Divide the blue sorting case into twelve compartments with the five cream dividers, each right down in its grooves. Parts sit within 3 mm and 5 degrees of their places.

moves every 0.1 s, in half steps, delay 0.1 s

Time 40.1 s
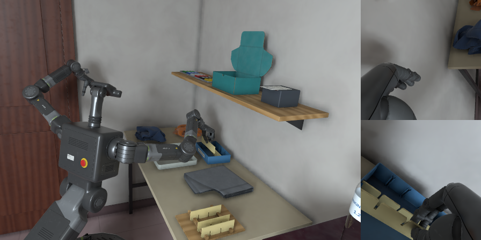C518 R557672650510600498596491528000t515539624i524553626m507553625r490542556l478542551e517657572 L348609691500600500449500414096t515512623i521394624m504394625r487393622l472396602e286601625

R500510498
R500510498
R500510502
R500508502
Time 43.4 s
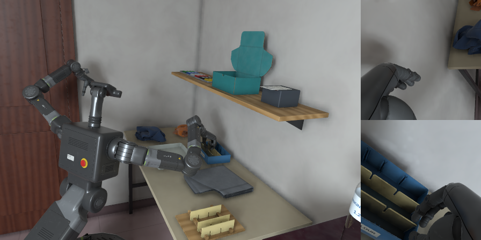C518 R556673621509600504596490528012t515533625i524561626m507560626r490540566l478539559e524662542 L348608691500600500449500414096t515512623i521394624m504394625r487393622l472396602e286601625

R493500370498502500500e488454355
R493498370496512499500e478440365
R492498374494524501500e470428382
R492498376492532500500
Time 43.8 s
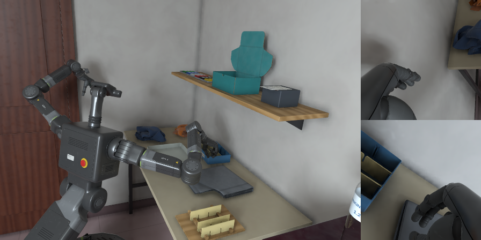C518 R555673594510599503596490524012t515533625i524561626m507560626r490540566l478539559e522653511 L348608690500600500449500414096t515512623i521394624m504394625r487393622l472396602e286601625

R492498374490538500500
R493498372488542500500
R494498375487544502500
R496498375487546502500
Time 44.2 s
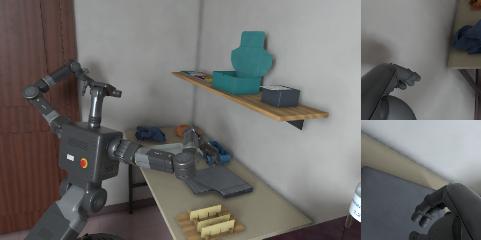C518 R554673567510599494599490499012t515533625i524561626m507560626r490540566l478539559e512635492 L348608690500600500449500414096t515512623i521394624m504394625r487393622l472396602e286601625

R496498377487548502500e453452458
R496498377487550504500
R497498379489552506500
R497498381489550506500
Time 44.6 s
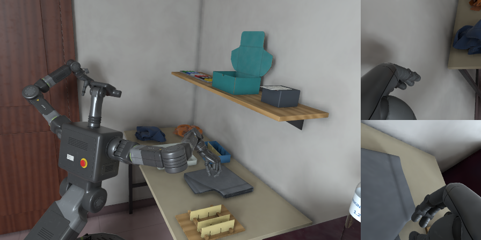C518 R552673539504598483593490465012t515533625i524561626m507560626r490540566l478539559e501623482 L348608690500600500449500414096t515512623i521394624m504394625r487393622l472396602e286601625

R498500377488550508500
R498500377488548508500e460454488
R498498375490548508500e460452494
R496496377490544508500
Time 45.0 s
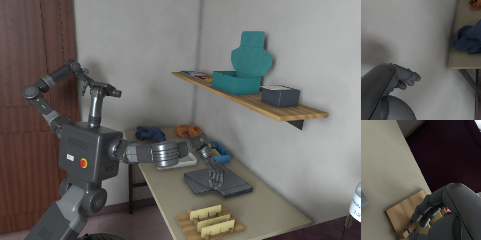C518 R551673513491597476574491434012t515533625i524561626m507560626r490540566l478539559e492614477 L348608690500600500449500414096t515512623i521394624m504394625r487393622l472396602e286601625

R496498377493540507500
R498502377495536507500
R497508389495530507500
R498522418495522505500
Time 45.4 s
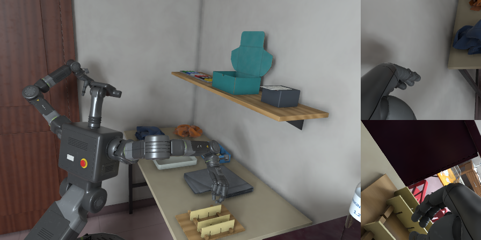C518 R550673486478595476552491415012t515533625i524561626m507560626r490540566l478539559e485609475 L348608690500600500449500414096t515512623i521394624m504394625r487393622l472396602e286601626

R499530451497514504500
R500520480
R501506496
hold
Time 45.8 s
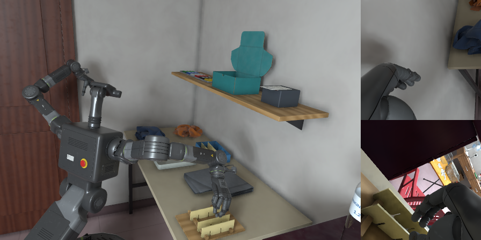C518 R549678473472594478541491409012t515533625i524561626m507560626r490540566l478539559e485609474 L348608690500600500449500414096t515512623i521394624m504394625r487393622l472396602e286601626

hold
hold
hold
R499498504
R499498506
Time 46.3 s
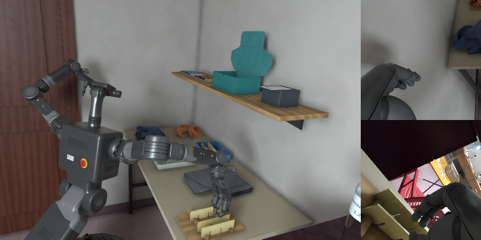C518 R549678473473594477542490410012t515533625i524561626m507560626r490540566l478539559e485609474 L348608690500600500449500414096t515512623i521394624m504394625r487393622l472396602e286601626

hold
hold
R500500502
R499512504
R499526506
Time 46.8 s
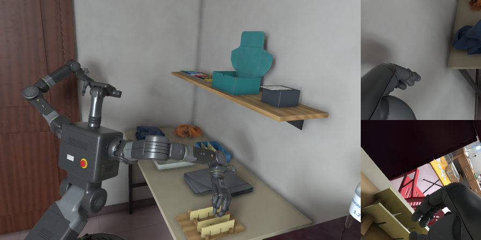C518 R549678474473594477542490410012t515533625i524561626m507560626r490540566l478539559e485609474 L348608690500600500449500414096t515512623i521394624m504394625r487393622l472396602e286601626

R499534504 L500500502
R500534502t500503500i500496500m500496500
R500522502t500506500i500494500m500494500
R500510502i500494500m500494500
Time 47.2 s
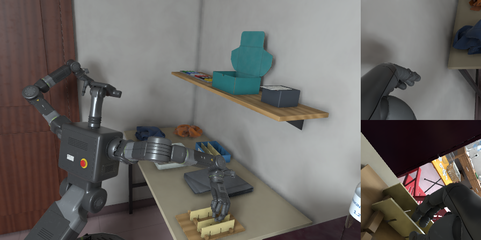C518 R549685474473593477542490410011t515534625i524560626m507559626r490540566l478539559e487611475 L348608690500600500449500414096t515512623i521394624m504394625r487393622l472396602e286601625

Rt500505500i500493500m500494500
Rt500505500
Rt500503499i499497499m499498499
Rt500508496i498496497m499497497r500500498l501501499
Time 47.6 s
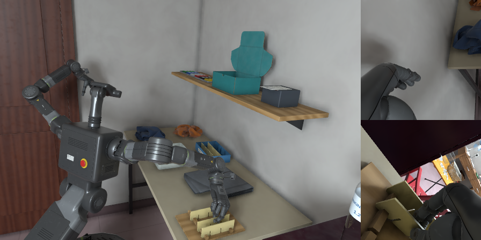C518 R549686474473594477542490410000t515538625i525554627m507553627r490540566l478539559e487612475 L348608690500600500449500414096t515512623i521394624m504394625r487393622l472396602e286601625

R500496502t501510496m499496497r500500497l501501497
R500486502t501512497i499495498m500495498
R498474502t501511497r500500497l500500498
R498456502t501510497m500494498r500500497l500500498
